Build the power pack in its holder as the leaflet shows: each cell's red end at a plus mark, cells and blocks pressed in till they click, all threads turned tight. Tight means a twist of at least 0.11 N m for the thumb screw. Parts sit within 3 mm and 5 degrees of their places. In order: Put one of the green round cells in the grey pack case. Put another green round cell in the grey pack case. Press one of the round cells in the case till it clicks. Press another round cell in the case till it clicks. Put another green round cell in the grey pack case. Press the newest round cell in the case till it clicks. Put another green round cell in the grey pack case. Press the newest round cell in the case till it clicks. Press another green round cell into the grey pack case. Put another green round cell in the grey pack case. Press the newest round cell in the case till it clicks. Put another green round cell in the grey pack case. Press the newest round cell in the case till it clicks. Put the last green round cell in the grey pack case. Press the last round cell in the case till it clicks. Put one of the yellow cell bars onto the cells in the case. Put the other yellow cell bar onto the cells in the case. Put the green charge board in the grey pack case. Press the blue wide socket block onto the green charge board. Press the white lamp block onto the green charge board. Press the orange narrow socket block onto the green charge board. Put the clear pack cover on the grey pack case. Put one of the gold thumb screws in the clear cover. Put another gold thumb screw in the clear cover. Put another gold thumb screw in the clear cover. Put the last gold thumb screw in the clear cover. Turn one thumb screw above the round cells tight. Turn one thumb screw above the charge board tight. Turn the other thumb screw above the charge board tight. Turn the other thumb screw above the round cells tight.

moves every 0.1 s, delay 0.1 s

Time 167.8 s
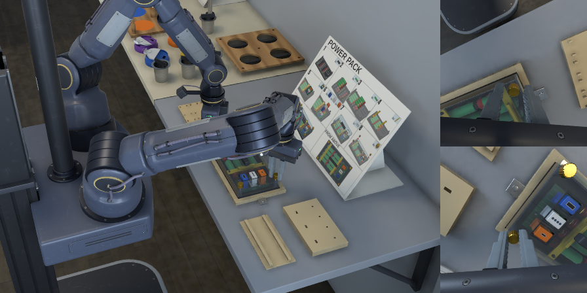C539 R544780566500600500412500548015e520688499 L500780608500600500515500599027e458655598

hold
L499499500
L499499500500500500481
hold
hold
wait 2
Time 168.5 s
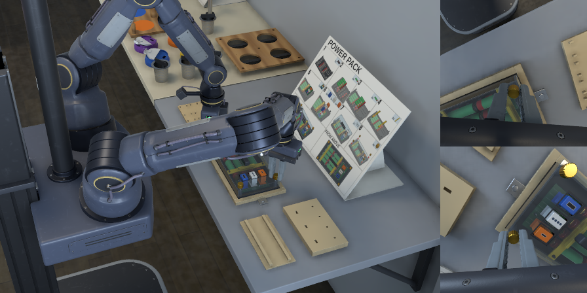C539 R544780566500600500412500548015e520688499 L500780608500600500515500599015e459656597

hold
R499500500500503500500 L499500500500504500500
R499500500500524500500 L499500500500525500500
R499501500500548500500 L499500500500548500500
R499501500500561500500 L499501500499560500500
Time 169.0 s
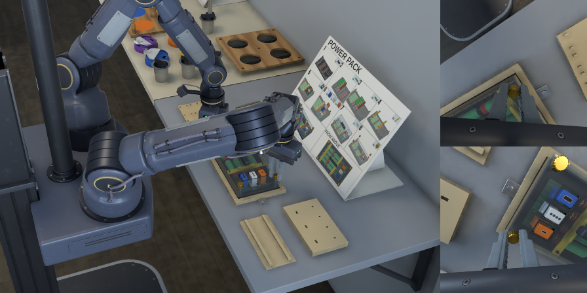C539 R544780566500600500425500566015e520687500 L500780608500600501538499593015e459655599

R499501500500561500500 L499501500499561500500
R499501500500562500500e496491510 L499501500500562500500
R499501500499563500500 L499501500500562500500
R499501500500562500500 L499501500500562500500
R499501500500563500500 L499501499500562500500
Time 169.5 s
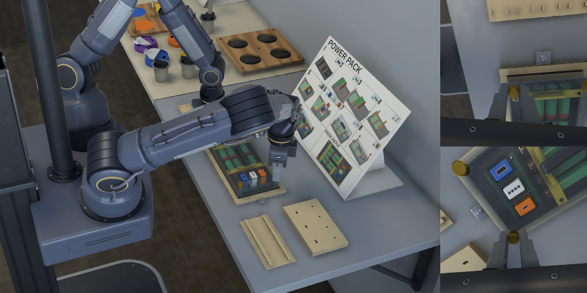C539 R544780566500600500527500596015e517681504 L500780609500600500600500507015e458655612

R499501500500562500500 L498501499500561501500e500506528
R499501501500563500500 L498501499500563501500
R499501501500562500500 L498501500500562500500
R499501501500562500500e495492513 L498501500500562500500
R499501501500562500500 L498501500500561501500
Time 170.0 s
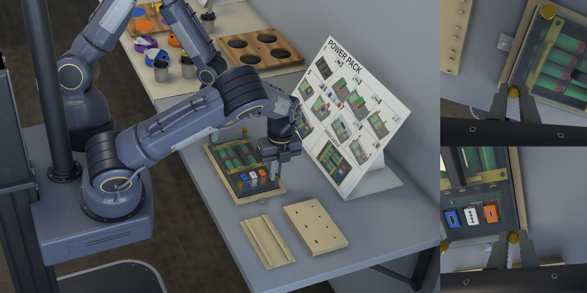C539 R544780566500600500598500518015e513674511 L500780608501600500550500413015e458658625

R499501501500563500500 L498501500500562501500
R499501501500562500500 L498501500500562501500
R499501501500562500500 L498501500500562500500
R499501501500563500500 L498501500500563500500
R500501500500561500500 L498501501500561500500
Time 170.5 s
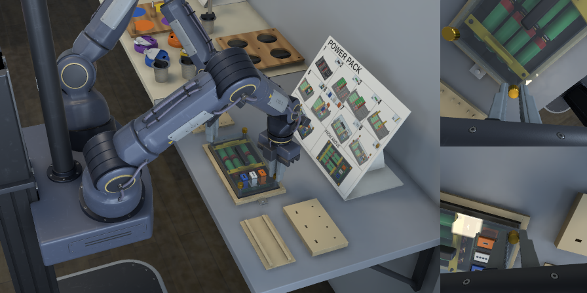C539 R544780566500600500559500419015e509669519 L500780608501600500443500418015e458662637

R500501500500562500500 L498501501500562500500
R500501500500563500500e492496517 L498501501501562500500
R500501500500563500500 L499501501501562500500
R500501500500563500500 L499501501501562500500
R500501500500563499500 L499501501500563500500e501516519
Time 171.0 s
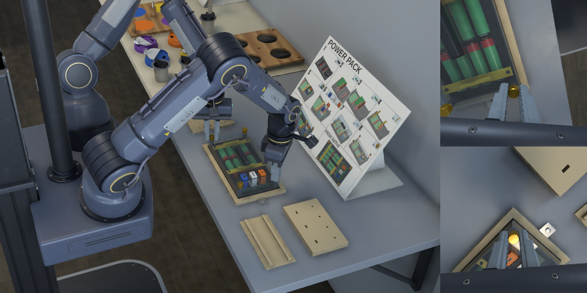C539 R544781566499600500453500412015e505666528 L500781608500600500401500514015e458668646

R500501500500562499500 L499501501500562500500
R499501500500562500500 L499501500500562500500
R499501499500563500500 L499501500501563500500
R499501499499563500500e490501521 L499501500500562500500
R499501499499562500500 L499501500500561500500
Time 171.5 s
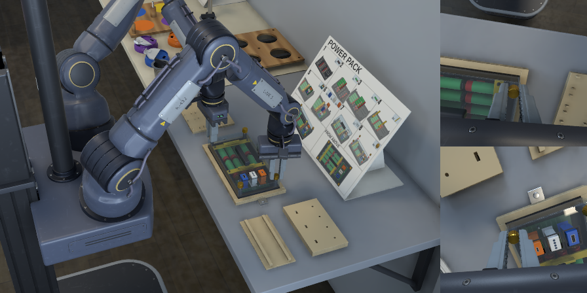C539 R544781566500600501400500503015e499664538 L500781609500600500470500595015e458675655

R499500499500555500500 L499500500500555500500
R499500499500545500500 L499500500500545500500e500513510
R499500499500532500500 L499500499500532500500
R499500499499521500500 L499499499500522500500
R499500500499510500500e496503510 L499499499500511500500
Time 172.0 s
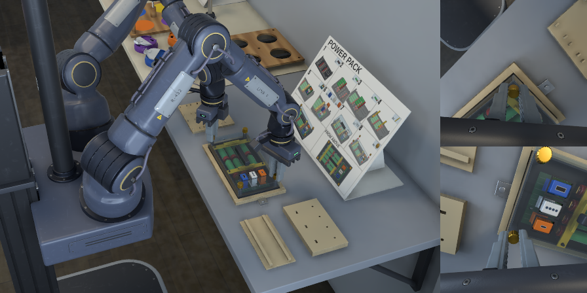C539 R544781566500600500434500575015e494664547 L500781609500600500548500588015e457681660

hold
hold
R499500499500500500500
R499500499500500500510 L499499499500500500510
R499500499500500500509 L499499499500500500509
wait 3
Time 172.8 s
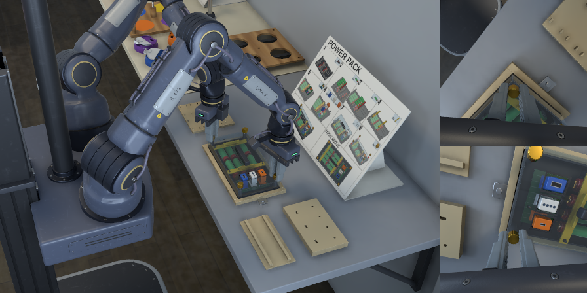C539 R544781566500600500438500579015e493664549 L500781609500600500554500584017e457681660

hold
R499499500500496500500 L499500500500496500500
R499499500500475500500 L499500500500475500500
R500499500500453500500 L499500499500452500500
R500499499501440500500 L500499499500440500500
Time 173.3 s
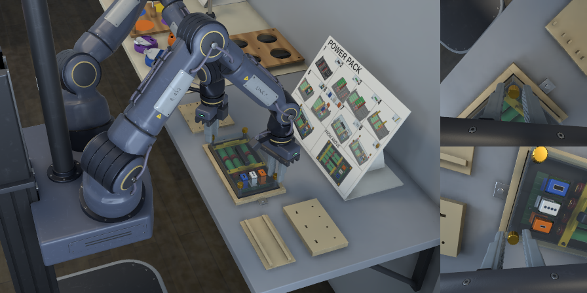C539 R544781566500600499428500570024e494664548 L500781609500600500542500591024e457680660

R500499499501438500500 L500499499500438500500e501488489
R499499499500438500500 L499499499500438500500
R499500500500439500500 L499499500501439500500
R499500500500437500500 L499499500501437500500
R499499500500438500500 L500500499500438500500e502490487
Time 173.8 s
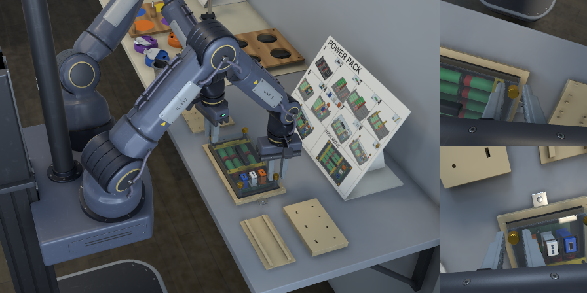C539 R544781566500600500405500468024e500664537 L500781609500600500438500579024e457673653

R499499500500438500500 L499500500500437500500
R499499499500439500500 L499499500500438500500
R499499499500438500500 L499499499500438500500
R499499499500437500500e514509478 L499499499500438500500
R499500500500438500500 L499500500500438500500
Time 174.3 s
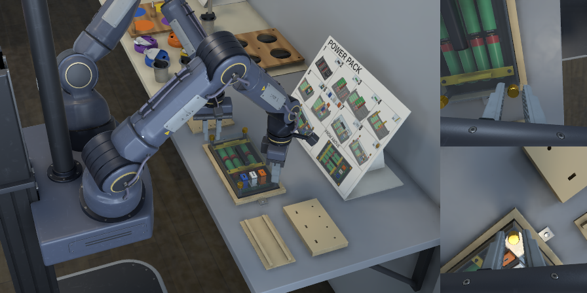C539 R544781566500600500487500401024e505666527 L500781608500600500402500479024e458666645

R500500500500438500500 L499499500500438500500
R499500500500437501500 L499499500500437500500
R499499499500439500500 L499499500500438500500e502492482
R499499500500438500500 L499500500500438500500
R499499500500439500500 L499500500500439500500
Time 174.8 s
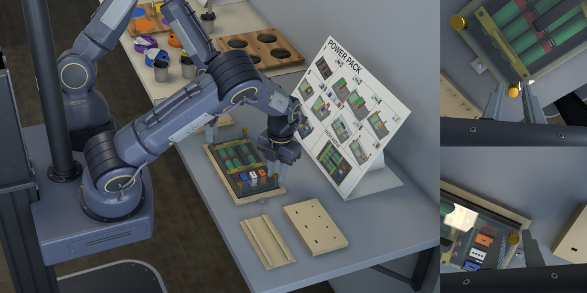C539 R544781566500600500584500446024e510670517 L500781609500600500477500403024e458661635

R499500500500439500500 L499499500500439500500
R499500499500438500500 L499499499500437500500
R499500500500439500500 L499499499500439500500
R499499500500439500500 L499500500500439500500
R499499500500438500500 L499500500500439500500e502497480
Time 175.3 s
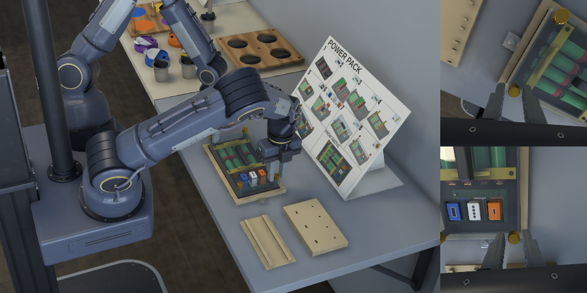C539 R544781566500600500586500551024e514675510 L500781608500600500577500437024e458657623

R499500500500439500500 L499499500500439500500
R499500500500439500500e508515488 L499499500500439500500
R499499500500438500500 L499499500500438500500
R499499500501439500500 L499500500500439500500
R499499500501438500500 L499500500500439500500
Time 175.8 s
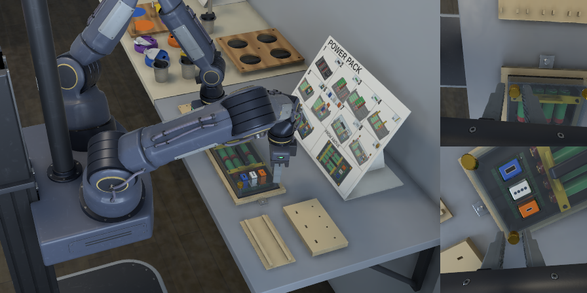C539 R544781566500600500492500600024e518682504 L500781608500600500591500542024e458655611

R499500500500438500500 L499499500500439500500
R499500500500442499485e505513492 L499499500501443500485
R499499500500462500500 L500499500501463500500
R499499500500486500500 L499500500500486500500
R499499501
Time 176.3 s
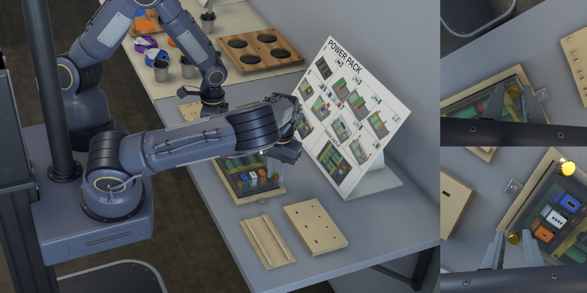C539 R544781566500600500413500549024e520688499 L500781608500600500517500599024e459656598

hold
hold
R499499500500504500500 L499500501500505500500
R499500500500525500500 L498500501500525500500
R499500500500548500500 L498500500500548500500
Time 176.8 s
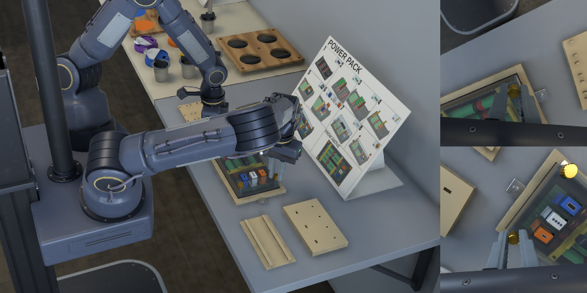C539 R544781566500600500413500549015e520688500 L500781608500600500517500599015e459656598

R499500500500560500500e496490508 L498500501500560500500
R499500500500561500500 L498500501500561500500
R499500500500562500500 L498500501500563500500
R499500500499562500500 L498500501500563500500
R499500500499562500500e495490511 L499500501500562500500
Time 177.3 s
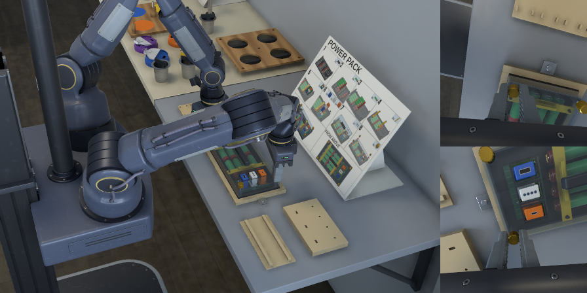C539 R544781566500600501494499600015e518682504 L500781608500600500592500540015e458655609

R499500500500562500500 L499500501500562500500
R499500500500563500500 L499500500500563500500
R499500500499562500500 L499500500500562500500
R499500500499563500500 L499500500500564501500
R499500500500563500500 L499500500500563501500
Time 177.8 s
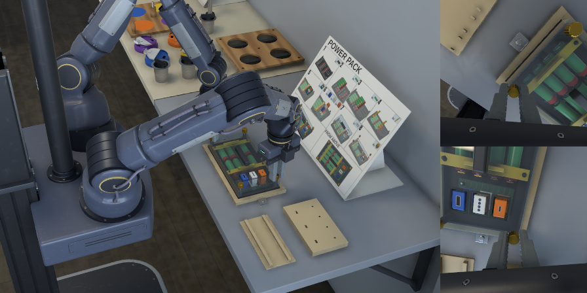C539 R544781566500600500592500540015e513674512 L500781608500600500568500427015e458657624

R499500500500562500500 L499500500500562500500e500509528
R499500500500562500500e494492513 L499500500500562500500
R499500500500562500500 L499500500500563500500
R499500500500563500500 L499500500500563500500
R499500500500561500500 L499500500500561500500
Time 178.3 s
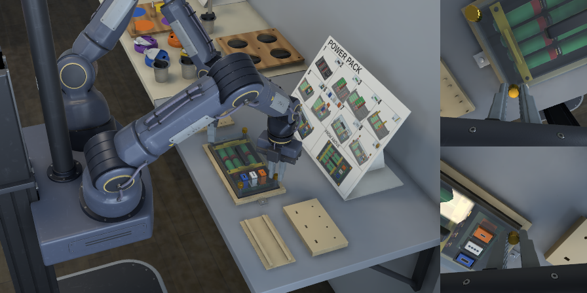C539 R544781566500600500582500443015e510670517 L500781608500600500473500404015e458661635

R499500500500563500500 L499500500500562500500
R499500500500561500500 L499500500500561500500
R499500500500562500500 L499500500500562500500
R499500500500563500500 L499500500500563500500
R499500500500562500500e491497517 L499500500500562500500
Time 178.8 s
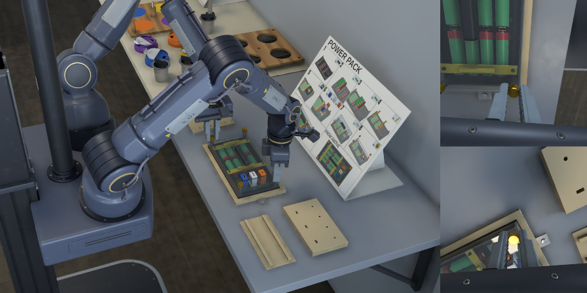C539 R544781566500600500474500403015e504665529 L500781608500600500400500492015e458668646

R499500500500563500500 L499500500500563500500
R499500500500563500500 L499500500500563500500
R499500500500562500500 L499500500500562500500
R499500500500562500500 L499500500500562500500
R499500500500562500500 L499500500500563500500e501517516
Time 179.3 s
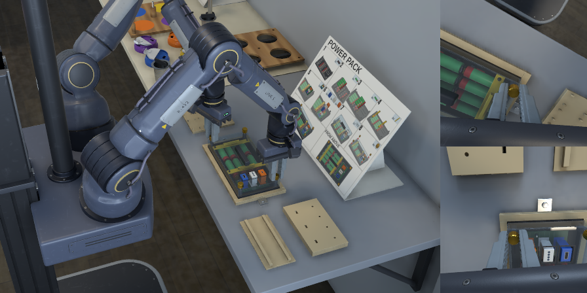C539 R544781566500600500404500471015e500664537 L500781609500600500440500580015e457673653

R499500500500560500500 L499500500500561500500
R499500500500555500500 L499500500500555500500
R499499499500545500500 L499500499500545500500
R499499499500533500500 L499500499500533500500
R499499499499522500500 L499500499500522500500
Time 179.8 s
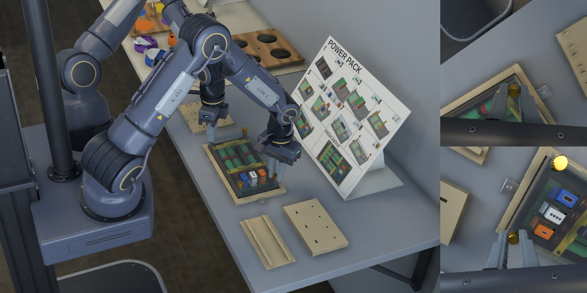C539 R544781566500600500424500565015e494664547 L500781609500600500535500594015e458679659

R499499499499511500500 L499500500500511500500
hold
R500499500500500500500
hold
R500499499500500500510 L499500499500500500510
R499499499500500500509 L499500499500500500509
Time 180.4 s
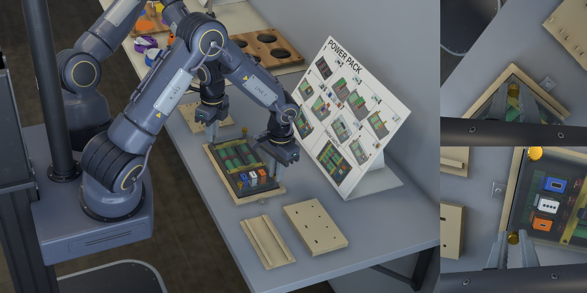C539 R544781566500600500438500579015e493665550 L500781609500600500554500584015e457681660

hold
hold
R499500499500496500500 L499499500500496500500
R499500500500475500500 L499499500500475500500
R499500500500452500500 L499499499500452500500e501492492
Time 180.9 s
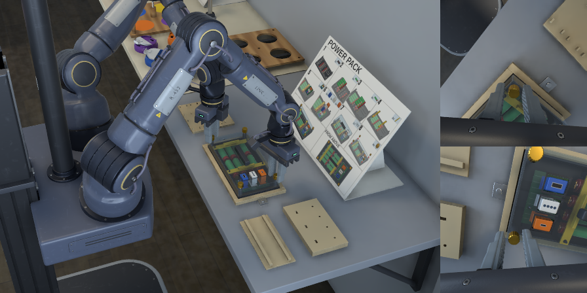C539 R544781566500600500437500578024e493664550 L500781609500600500552500585024e458681660

R500499499500440500500 L499499499500440500500
R500499499500439500500 L500499499500439500500
R499499500501439500500 L500499499500439500500
R499499500501439500500 L499499500501438500500e502489488
R499499499500438500500 L499499500501438500500
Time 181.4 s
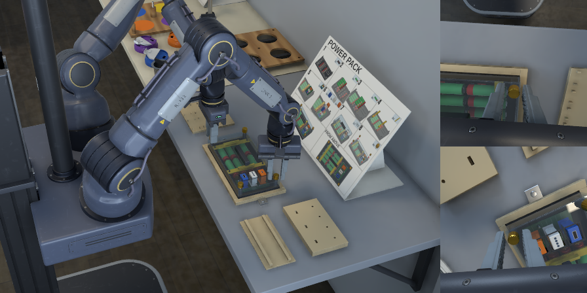C539 R544781566500600500401500490024e498664540 L500781608500600499457500590024e458674654

R499499499500438500500 L499500500500438500500
R499499500500439500500 L500499500500438500500
R499500500500439500500 L499499499500438500500
R500500499500439500500 L499499499500439500500
R500499499500438500500 L499499500500438500500
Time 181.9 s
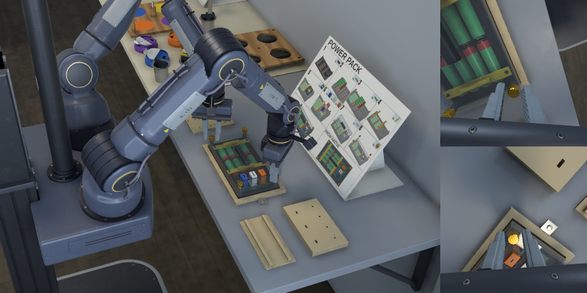C539 R544781566500600500465500406024e504665530 L500781609500600500400500501024e458668647

R499499500500438500500e512509480 L499499500500438500500
R499499500500437500500 L499500499500437500500
R499499499500439500500 L499500499500439500500
R499499500500439500500 L500499500500439500500
R499500500500438500500 L499499500500438500500
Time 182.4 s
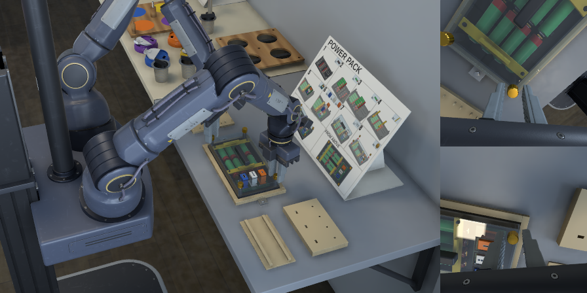C539 R544781566500600500569500428024e509669519 L500781608500600500455500411024e458662636

R499500500500438500500 L499499500500438500500
R499500500500438500500 L499500500500438500500e502494481
R499499500500437500500 L499499500500438500500
R499499500500438500500 L499500500500438500500
R499499500500439500500 L499499500500438500500
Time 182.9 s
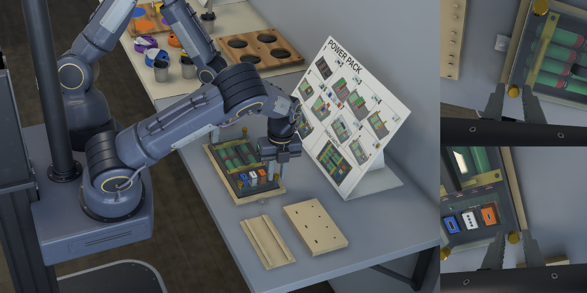C539 R544781566500600500595500531024e513674512 L500781609500600500561500421024e458658625

R499500500500439500500e508514486 L499499500500438500500
R499500500500439499500 L499499500500439500500
R499500499500437500500 L499500500500438500500
R499499500500437500500 L499500500500438500500
R499499500500438500500 L499500500500438500500
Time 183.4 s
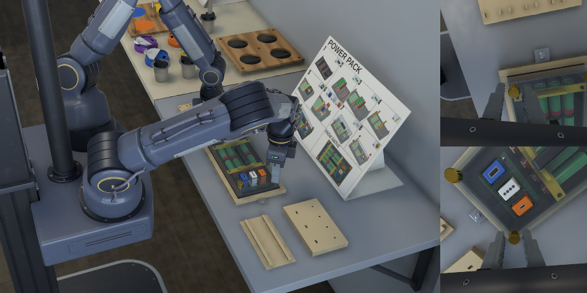C539 R544781566500600500515500599024e517680505 L500781609500600500598500520024e458655612

R499499500500439500500 L499499500500439500500e502500477
R499499500501438500500e507516489 L499499500501439500500
R499500500500441500485 L499500500501442500485
R499500500500463500500 L499499499500464499500
R499499501500486500500 L499499500500486499500
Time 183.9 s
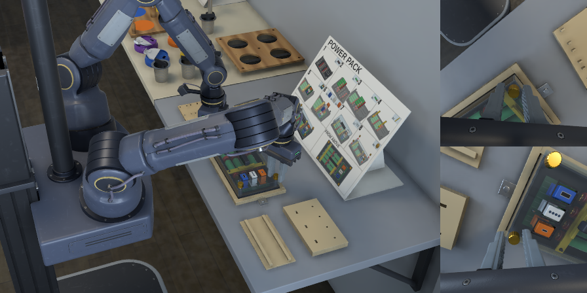C539 R544781566500600500418500558024e520687500 L500781608500600500527500596024e459656599

L499499501500498500500
R499499500500500500500
hold
R499499500500504500500 L499500500500505500500
R499500500500525500500 L499500500500525500500
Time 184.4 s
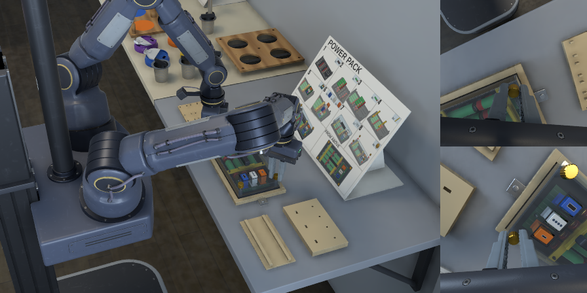C539 R544781566500600500412500547015e520688500 L500781608500600500514500599015e459656597

R499500500500548500500 L499500500500548500500
R499500500500561500500 L499500500500560500500
R499500500500562500500e496490508 L499500500500562500500
R499500500500562500500 L499500500500562500500
R499500499499563500500 L499500500499563500500
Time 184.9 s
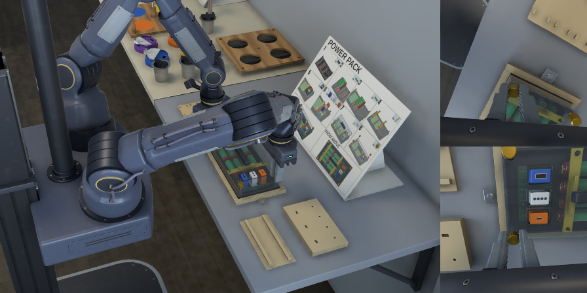C539 R544781566500600500471500596015e518683503 L500781608500600500580500560015e459655606

R499500499499562500500 L499500500499562500500
R499500499499563500500 L499500500500562500500
R499500499500562500500e494491511 L499500500500561500500
R499500499500561500500 L499500500500561500500
R499500499499563500500 L499500500500563500500
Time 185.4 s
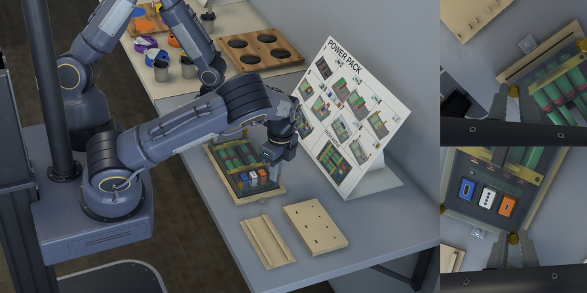C539 R544781566500600500573500568015e515677509 L500781608500600500589500454015e458656619

R499500499499562500500 L499500500500561500500
R499500499499562500500 L499500500500562500500
R499500499500562500500 L499500500500562500500
R499500499500563500500 L499500500500562500500
R498500499500562500500e494493514 L499500500500562500500
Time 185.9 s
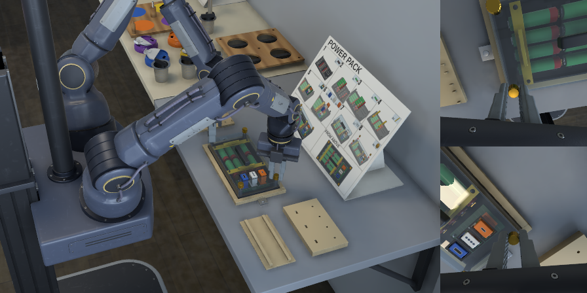C539 R544781566500600500593500463015e511671517 L500781608500600500496500400015e458660632

R498500499500563500500 L499500500500563500500e501512524
R499500499500562500500 L499500500500562500500
R499500500500561501500 L499500500500561500500
R499500500500562500500 L499500500500561500500
R499500500500563500500 L499500500500563500500
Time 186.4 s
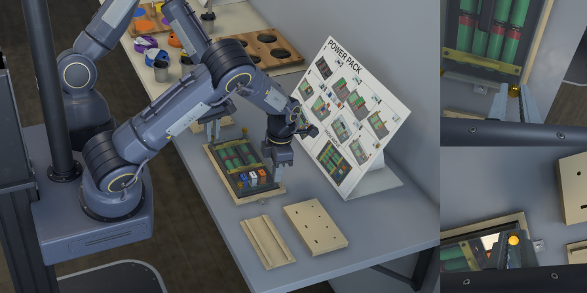C539 R544781566500600500508500400015e506667525 L500781608500600500409500459015e458665643

R499500500500561500500 L499500500500562500500
R499500500500562500500 L499500500500563500500
R499500500500562500500 L499500500500562500500
R499500500500563500500 L499500499500563500500e500516517
R499500500500563500500 L499500499500563500500
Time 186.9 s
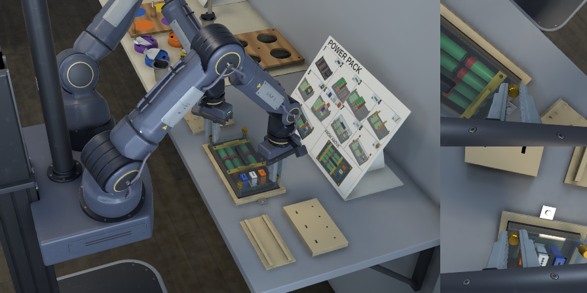C539 R544781566500600500414500450015e501664535 L500781609500600500424500565015e458671651

R499500500499561500500 L499500499500561500500
R499500500499560500500e490502521 L499500499500560500500
R500500500500554500500 L499500500500555500500
R500499500500544499500 L499500500500544500500
R500499500500532499500 L499500500500532500500
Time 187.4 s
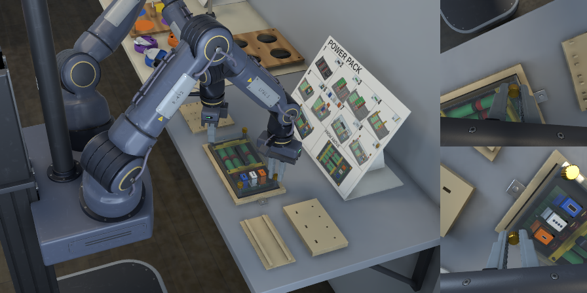C539 R544781566499600500415500553015e495664546 L500781609500600500522500598015e458678658

R500499500500521499500 L499500500500522500500
R500499500500511500500e496503508 L499500499500511500500
hold
hold
R499499499
